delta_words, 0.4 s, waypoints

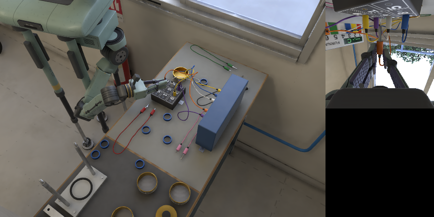R -28 939 801, 92 12 38, -38 1 93, 12. Base. Camera 1963, -2 82 57, 100 3 0

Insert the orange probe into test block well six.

R right 13 down 14 away 6 tipnear 1 close 12 B500500500
